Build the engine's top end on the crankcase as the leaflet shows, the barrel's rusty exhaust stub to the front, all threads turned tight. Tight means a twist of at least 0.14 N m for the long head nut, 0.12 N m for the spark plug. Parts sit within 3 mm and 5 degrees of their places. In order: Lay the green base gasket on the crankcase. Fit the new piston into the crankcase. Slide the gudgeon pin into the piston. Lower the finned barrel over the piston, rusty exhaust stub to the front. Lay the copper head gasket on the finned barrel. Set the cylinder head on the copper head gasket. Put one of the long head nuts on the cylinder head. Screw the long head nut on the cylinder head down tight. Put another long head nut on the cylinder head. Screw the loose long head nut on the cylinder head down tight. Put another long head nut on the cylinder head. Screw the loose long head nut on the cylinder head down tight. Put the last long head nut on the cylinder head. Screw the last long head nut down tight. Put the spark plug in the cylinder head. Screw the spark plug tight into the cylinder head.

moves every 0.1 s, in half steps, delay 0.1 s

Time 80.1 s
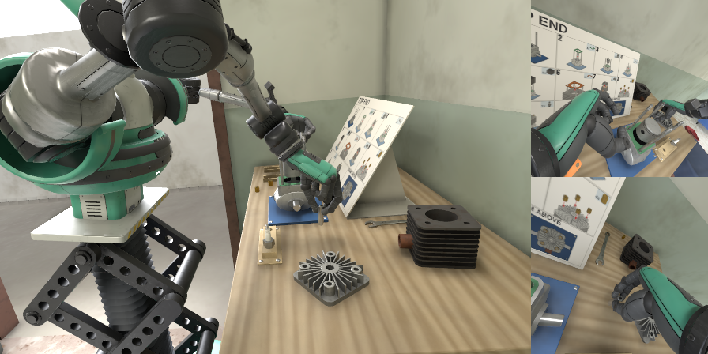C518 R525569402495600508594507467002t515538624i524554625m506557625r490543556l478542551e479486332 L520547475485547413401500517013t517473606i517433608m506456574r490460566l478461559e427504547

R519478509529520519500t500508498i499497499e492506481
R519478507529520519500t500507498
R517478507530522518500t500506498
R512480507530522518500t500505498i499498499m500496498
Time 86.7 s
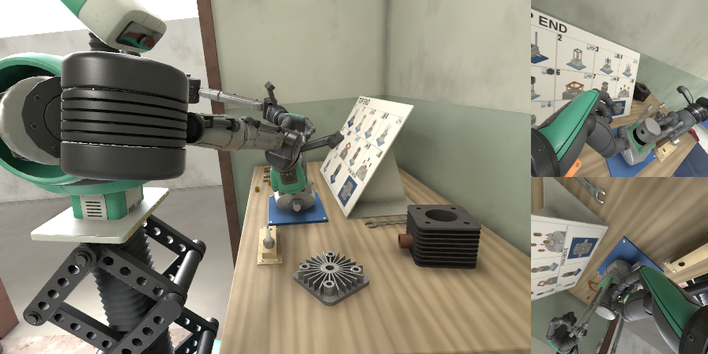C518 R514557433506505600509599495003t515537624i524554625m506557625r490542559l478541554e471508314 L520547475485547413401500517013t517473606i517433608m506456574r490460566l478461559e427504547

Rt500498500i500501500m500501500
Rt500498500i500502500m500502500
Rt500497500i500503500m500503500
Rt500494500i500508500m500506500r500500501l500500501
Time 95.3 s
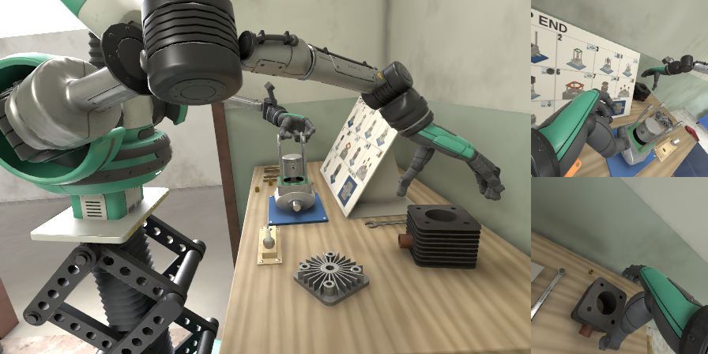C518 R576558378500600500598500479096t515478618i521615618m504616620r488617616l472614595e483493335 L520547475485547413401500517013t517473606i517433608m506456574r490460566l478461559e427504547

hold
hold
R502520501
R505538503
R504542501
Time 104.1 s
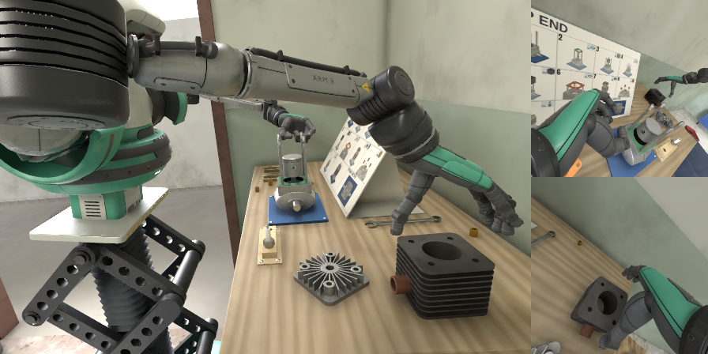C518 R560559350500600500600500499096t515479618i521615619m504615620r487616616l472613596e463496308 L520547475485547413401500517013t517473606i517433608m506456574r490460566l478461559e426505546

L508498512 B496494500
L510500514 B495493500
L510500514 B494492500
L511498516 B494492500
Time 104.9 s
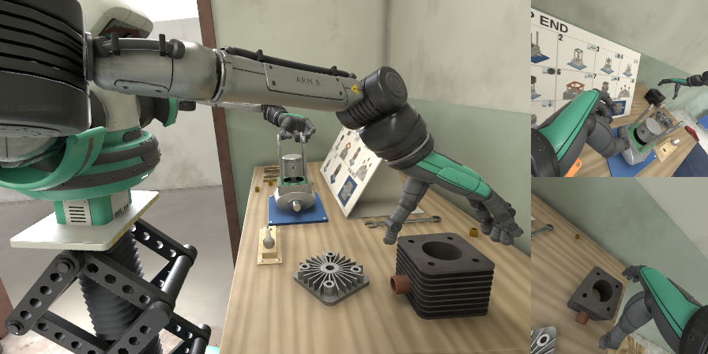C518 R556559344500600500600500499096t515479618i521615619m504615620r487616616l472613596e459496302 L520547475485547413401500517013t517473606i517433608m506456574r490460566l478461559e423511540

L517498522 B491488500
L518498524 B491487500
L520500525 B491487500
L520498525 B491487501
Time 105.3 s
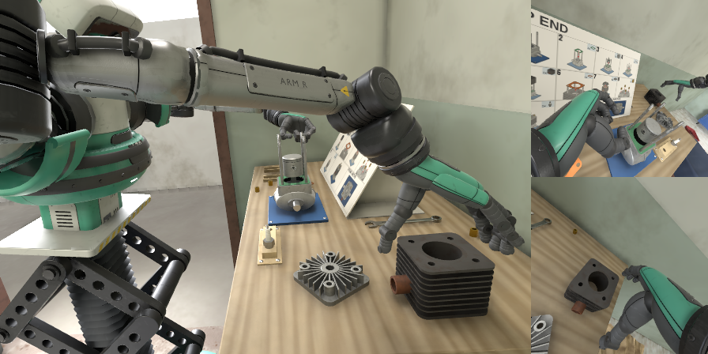C518 R551559338500600500600500499096t515479618i521615619m504615620r487616616l472613596e454496296 L520547475485547413401500517013t517473606i517433608m506456574r490460566l478461559e421518533

L521500527 B490486501
L521500527 B490486500
L520498525 B490486500
L521498527 B490486500
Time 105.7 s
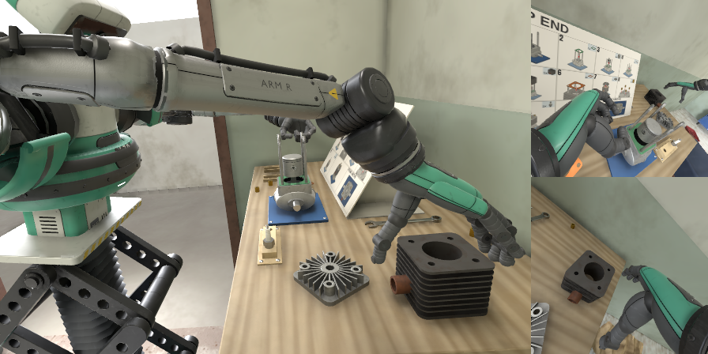C518 R547559332500600500600500499096t515479618i521615619m504615620r487616616l472613596e450496290 L520547475485547413401500517013t517473606i517433608m506456574r490460566l478461559e420524526

L521500529 B489485500
L521500527 B489486500
L520498525 B490486501
L520498525 B491486501
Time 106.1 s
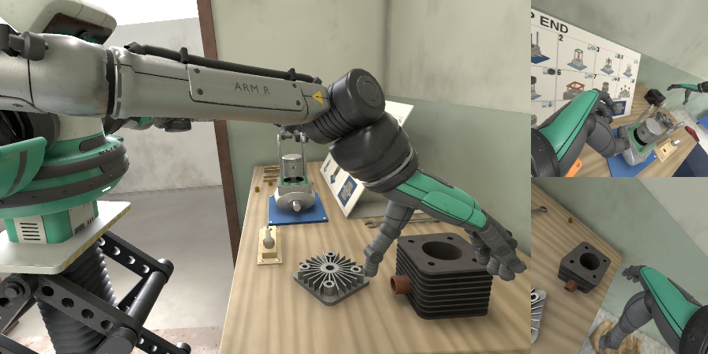C518 R543559327500600500600500499096t515479618i521615619m504615620r487616616l472613596e447496286 L520547475485547413401500517013t517473606i517433608m506456574r490460566l478461559e420527520

L520500525 B491486500
L520502523 B490487500
L520500523 B491488500
L516498525502502499500 B491488500
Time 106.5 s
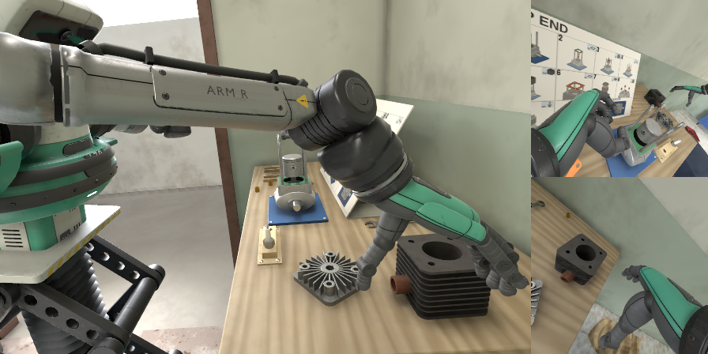C518 R539559321500600500600500499096t515479618i521615619m504615620r487616616l472613596e442496279 L520547475485547413401500517013t517473606i517433608m506456574r490460566l478461559e421531510

L517498522 B492489500
L516500520500500500500 B492490501
L516500518 B493490501
L514500519 B494491500
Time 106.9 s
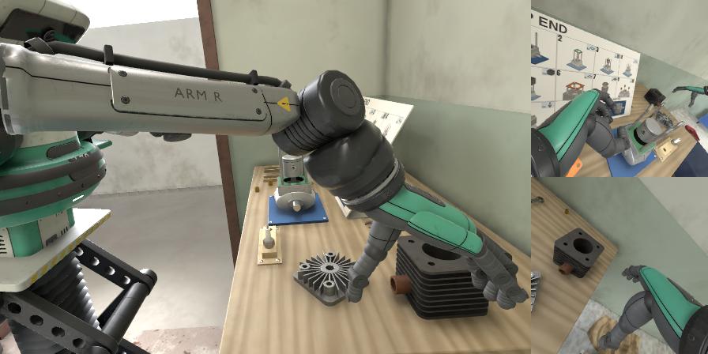C518 R536559317500600500600500499096t515479618i521615619m504615620r487616616l472613596e439496275 L520547475485547413402500517013t517473606i517433608m506456574r490460566l478461559e422532505

L511500516 B494492500
L510500514 B495493500
L510500512 B495493500
L507498510 B496494500
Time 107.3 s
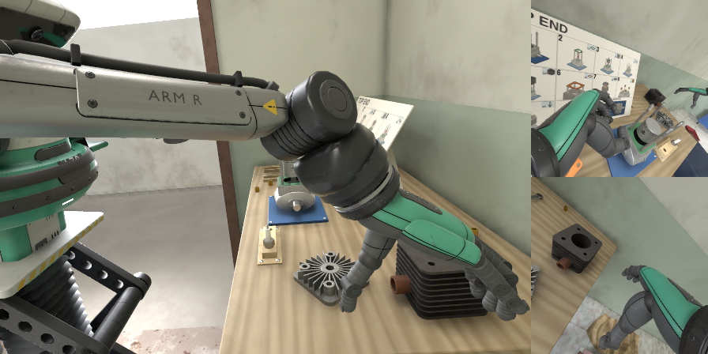C518 R533559314500600500600500499096t515479618i521615619m504615620r487616616l472613596e437496272 L520547475485547413402500517013t517473606i517433608m506456574r490460566l478461559e424532499

L506500507 B497496500
L504500507 B498497500
hold
L503500503
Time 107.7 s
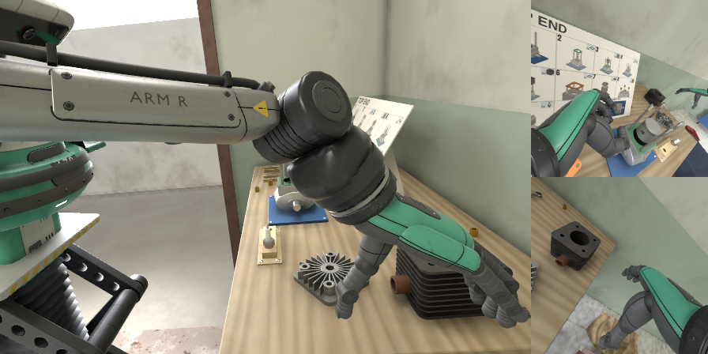C518 R532559312500600500600500499096t515479618i521615619m504615620r487616616l472613596e435496270 L520547475485547413401500517013t517473606i517433608m506456574r490460566l478461559e425532496

hold
hold
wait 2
Lt500502502i499497502m500500501
Lt500514512i499483507m499495515r499499505l501500502
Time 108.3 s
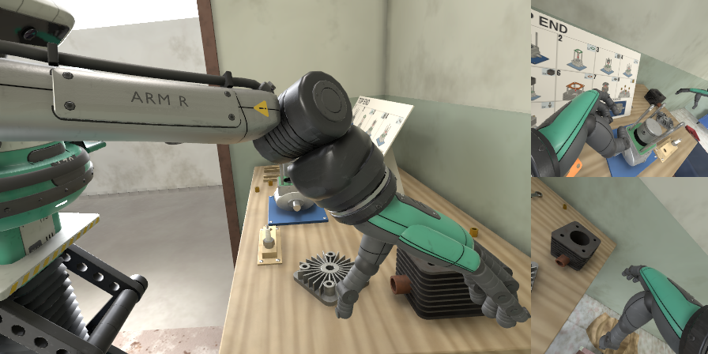C518 R532559312500600500600500499096t515479618i521615619m504615620r487616616l472613596e435496270 L520547475485547413401500517013t517473607i517432608m506456574r490460566l478461559e425532496

Lt500535515i500464507m498470536r498488532l501501517
Lt497553502i503447497m498440537r496452548l497477542
Lt497548489i505459494m499428519r497420533l490437537
Lt497528486i504476492m500442498r499424505l487417505
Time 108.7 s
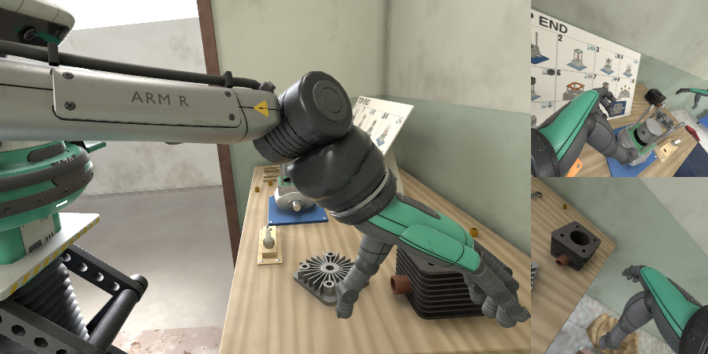C518 R532559312500600500600500499096t515479618i521615619m504615620r487616616l472613596e435496270 L520547475485547413401500517096t516526616i519379611m504400617r486415616l475437603e425532496

Lt500510492i502491496m500469492l494442485
Lt500503496r501483491l500477485
Lt501500499i500499500m500499500r501497499l503494494
R509500508510500499500t500499499i500501499m500501499r500501499 L500478500t500494505i500507505m500508506r500507506l503504504
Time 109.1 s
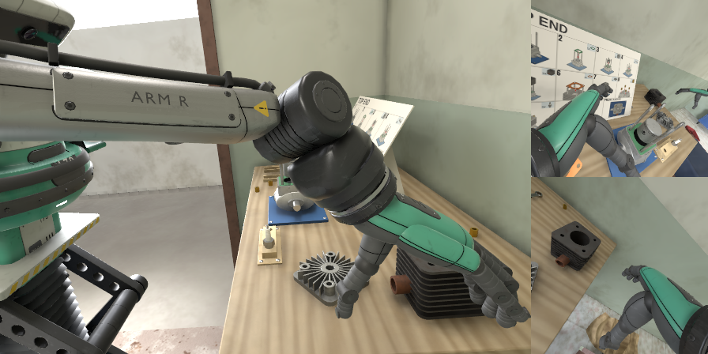C518 R532559312500600500600500499096t515479618i521615619m504615620r487616616l472613596e435496270 L520547475485547413401500517096t515536607i521370607m504370609r487370605l469379588e425532496

R524500518525500501500 L500446500502498499500t500489509i500512510m500513510r500512510l502504504
R537502525534500500500 L500416494506498500500t500489508i500512509r500511508l501504504
R540502528537500499500 L504402484508498500500t500492506i500505504m500505504r500505504l501504503
R538502528539500499500 L513408461508496500500t500497503i500502501m500501500r500502501l501504504
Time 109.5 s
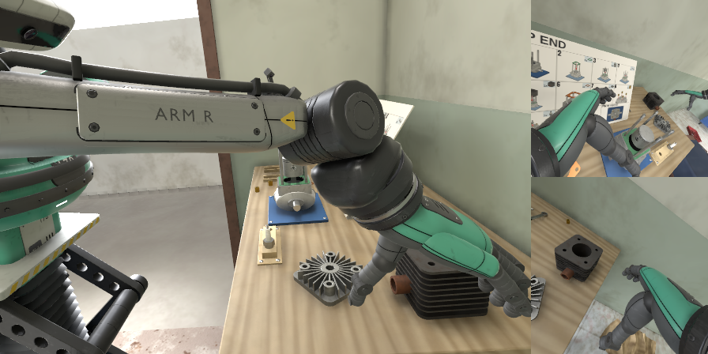C518 R539560318500598521600500499096t515478617i521616618m504616620r487617615l472613596e438500272 L521532473486550415401499516096t515524616i521383617m504382619r487382615l472383593e425527497

R538504528539500499500 L522426435506496498500t500494503i500507503m500504501l500503503
R540506528537500499500 L530452412506496498500t500504497i500502501m500501501
R540506528537500499500 L535476402506496500500t500502499e525498484
R540508530539500499500 L536490397506496500500t500497501i500501500m500501500e528498481
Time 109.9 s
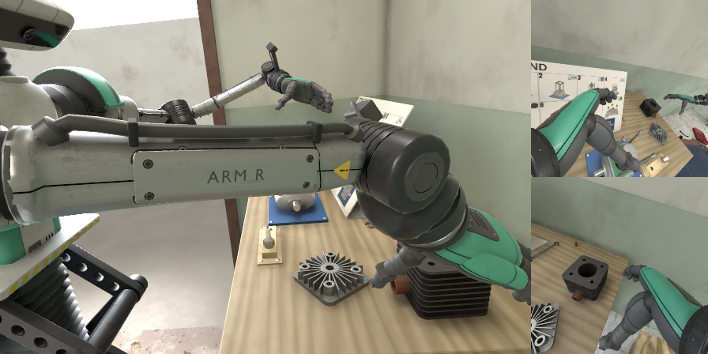C518 R546560324500590544600500500096t515478617i521616618m504616619r487617615l472613596e442506274 L526521460488554416401499513096t515523617i521386619m504384619r487383615l472386595e428525496

R538510528539502499500 L536496397506498498500t500483505i500508503m500505501e532502476
R538510528538502501500 L536498397506498498500t500499500i500498499m500499500e537504470
R538512528538502501500 L536500397504496499500t500505498i500496499m500498500e540502467
R536512529537500499500 L536498395504496499500
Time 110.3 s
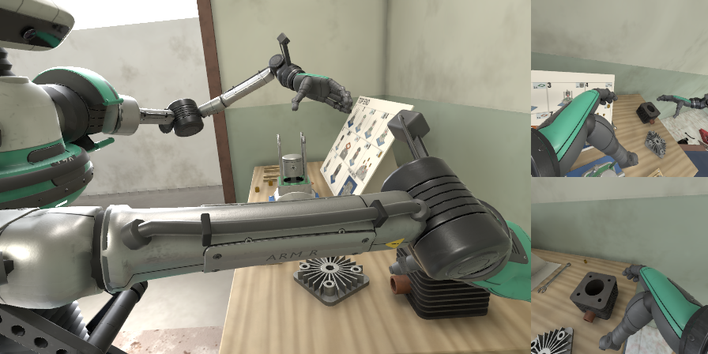C518 R555561332500572570600501500096t515478617i521616618m504616619r487617615l472613596e449519284 L535521435490558419401499511096t515519619i521385619m504384620r487383615l472386596e438525489

R535514527537500497500 L536498397506496498500
R525512522527502498500 L534498398506496500500
R511506509513502500500 L536498397506496500500
L536498395506496498500
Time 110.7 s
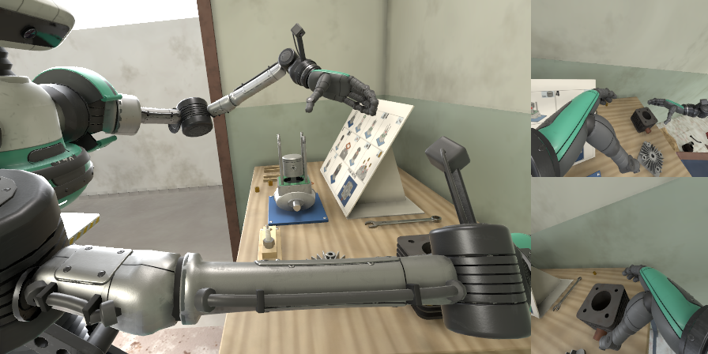C518 R561563337501558582600500500096t515478617i521616618m504616619r487617615l472613596e453526293 L542521416492561421400499509096t515522618i521384618m504384620r487383615l472386596e445524482

L534496396506496498500
L534498396506496498500e542478437
L536500397506496498500
L536500397506496500500
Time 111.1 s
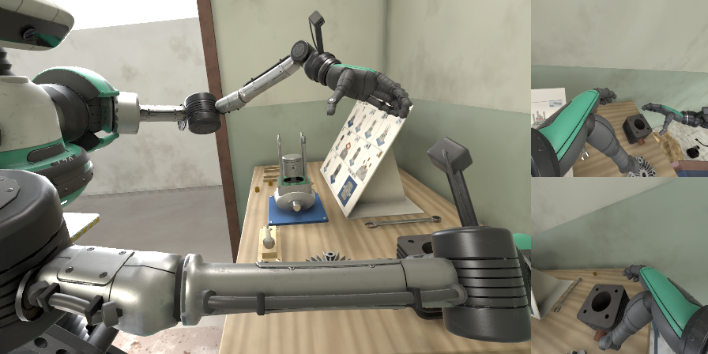C518 R560563337501557582600500499096t515478617i521616618m504616619r487617615l472613596e453526293 L550521392494564424400499507096t515522618i521384618m504384620r487383615l472386596e457520465

L536498397506496500500
L534510398506496498500
L533526402506496498500
L528552419508496498500
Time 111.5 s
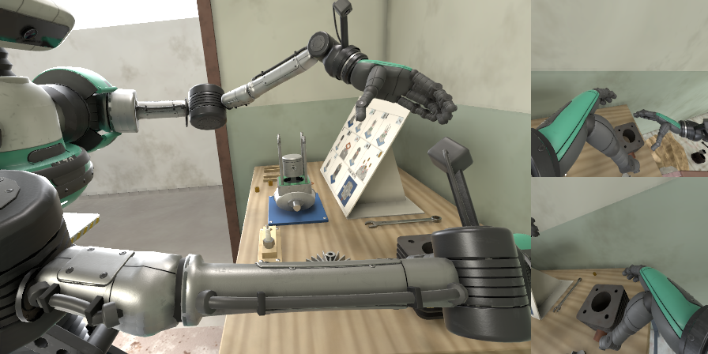C518 R561563337501557582600500499096t515478617i521616618m504616619r487617615l472613596e453526293 L557522373495567426400499505096t515522618i521384618m504384620r487383615l472386596e462516450

L520578442508496498500
L514600469506496500500
L507608489506494500500e495538491
L501606498506496498500e494540502
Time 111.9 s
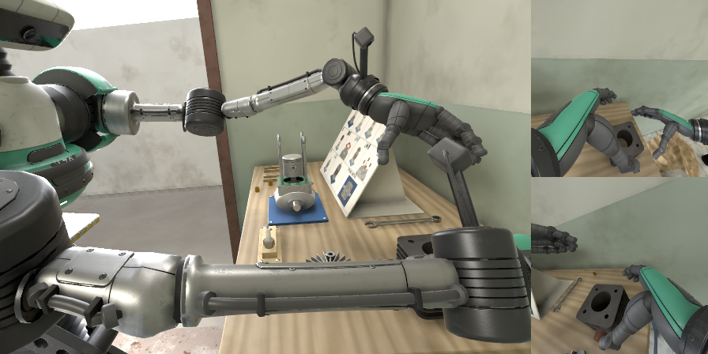C518 R561563337501557582600500499096t515478617i521616618m504616619r487617615l472613596e453526293 L561542362498572430400499502096t515522618i521384618m504384620r487383615l472386596e463520436

L498602501506496498500
L498586501
L498568501502498501500
L500542500502498499500
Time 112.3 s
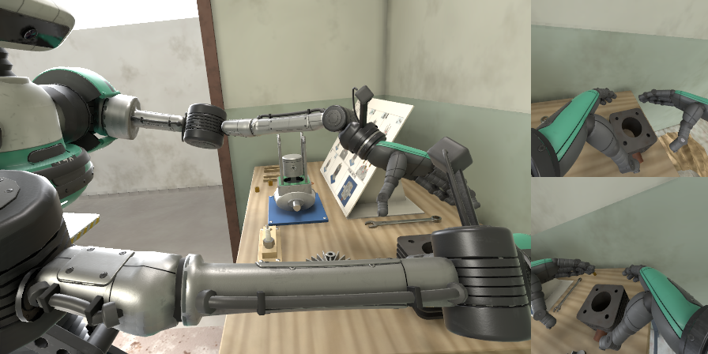C518 R561563337501557582600500499096t515478617i521616618m504616619r487617615l472613596e453526293 L561559362499573432400500501096t515522618i521384618m504384620r487383615l472386596e462526436

L500518500
hold
hold
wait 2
R501502502 L500500500
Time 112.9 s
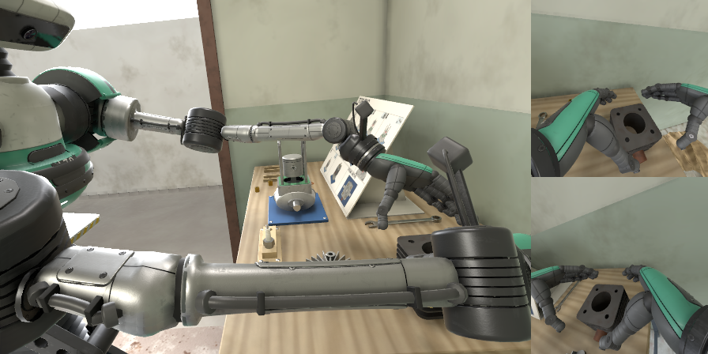C518 R561563337501557582600500499096t515478617i521616618m504616619r487617615l472613596e453526293 L561563362500574433400500500096t515522618i521384618m504384620r487383615l472386596e461529435

R503510511 L506514500
R506522521500498500500 L513528500500498500500
R505530524 L511536497
R504530520 L506534492
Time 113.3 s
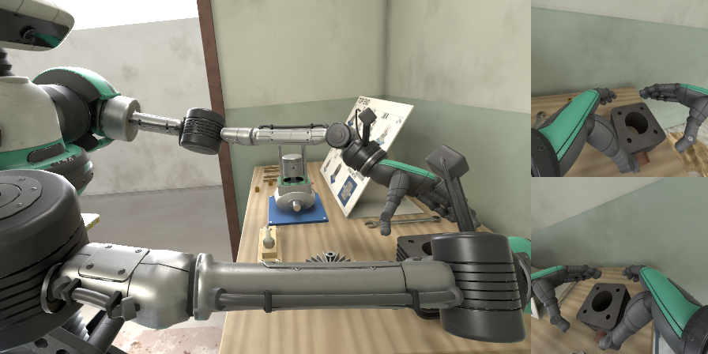C518 R561566339500557582600500500096t515478617i521616618m504616619r487617615l472613596e454527297 L562567362500574433400500499096t515522618i521384618m504384620r487383615l472386596e461529432

R500528515 L500532487
R498530513 L498532486
R499530511 L500530485
R501526510 L500528487
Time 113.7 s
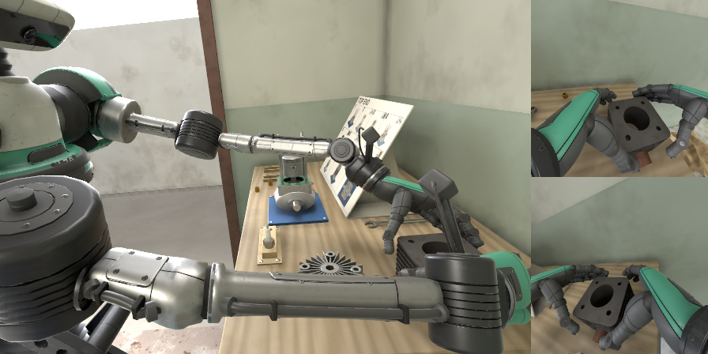C518 R562573343500557582600500500096t515478617i521616618m504616619r487617615l472613596e455530301 L563574360501574433400500499096t515522618i521384618m504384620r487383615l472386596e460530425

R500516506 L500518492
hold
R500502500
hold
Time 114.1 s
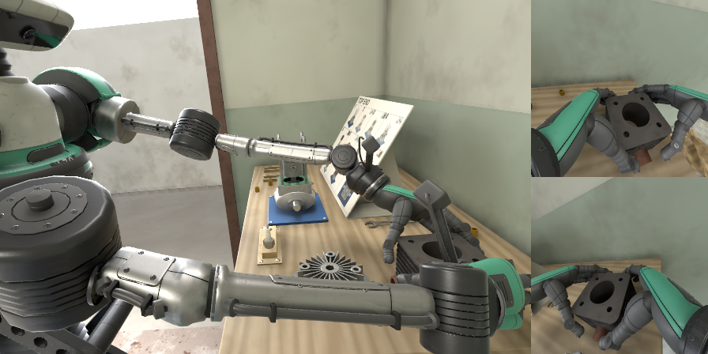C518 R561575344500557582600500500096t515478617i521616618m504616619r487617615l472613596e456532305 L562577359501574433400500499096t515522617i521384618m504384620r487383615l472386596e459528419

hold
hold
hold
R502500499
R504500499
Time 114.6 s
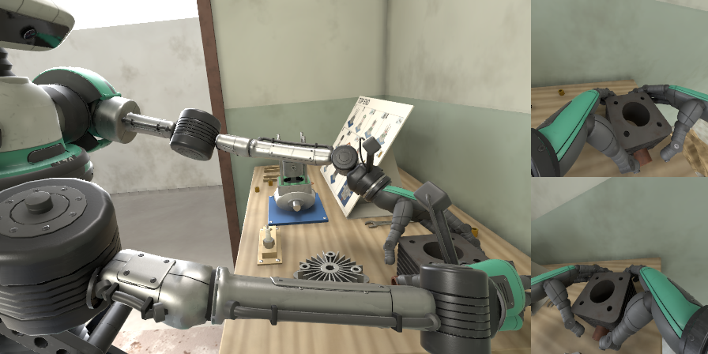C518 R561576344500557582600500500096t515478617i521616618m504616619r487617615l472613596e455532304 L563577359501574433400500499096t515522617i521384618m504384620r487383615l472386596e459528419

R502500499
hold
hold
hold
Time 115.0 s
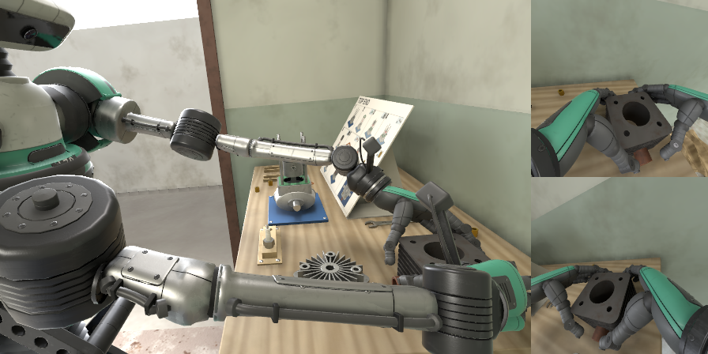C518 R562576344500557582600500500096t515478617i521616618m504616619r487617615l472613596e456532305 L563577359501574433400500499096t515522617i521384618m504384620r487383615l472386596e459528419

Rt500504503i500495503m500495503r500495503l500495504 Li500506503m500505503r500504503l500505504
hold
Ri500495503m500495503r500495503 Li500505503m500505503r500504503
Rt500502501i500496503m500495503r500496503l500494504 Li500500501m500505502r500505503l500506504
Rt500505503i500501500m500495503r500496503l500493504 Li500498499m500505503r500505503l500507504
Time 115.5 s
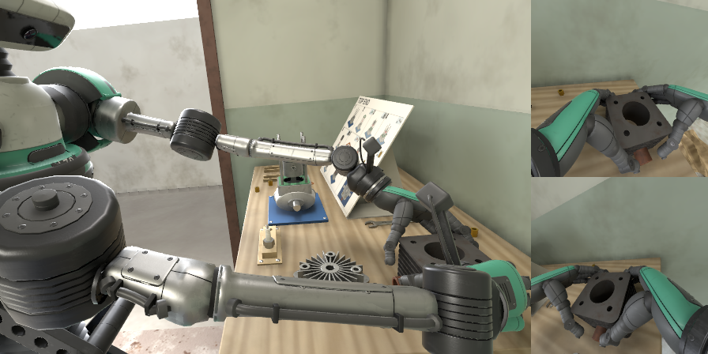C518 R562576344500557582600500500096t515481620i521611621m504611622r487612618l472609599e456532305 L563577359501574433400500499096t515522617i521389621m504389623r488387618l472391599e459528419

Rm500495502r500495502 Lm500504502r500506503
Rt500500499i500498500m500495501r500494501 Lm500504501r500506501
Ri500498500m500495500r500494501l500501500 Lm500505500r500506501l500499500
Rm500495500r500494500 Lm500505500r500505500
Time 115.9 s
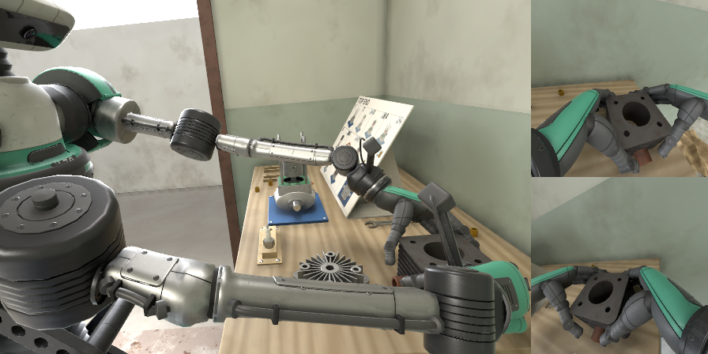C518 R562576343500557582600500500096t515482621i520614621m504605625r487606621l472601604e456531305 L563577359501574433400500499096t514522617i521387620m504394625r488394622l472398603e459528419

Rm500495500r500494500l500505497 Lm500505500r500505500l500495497
Rt500498499i501500499m500495500r500495500 Lm500506500r500505500
Ri501500499m500499500r500494500 Lt501498500i500501500m500501500r500499500l501500500
Rt500506502i501490504m500498500r500499500l500499501 Lt501492503i500504502m500502501l500501501
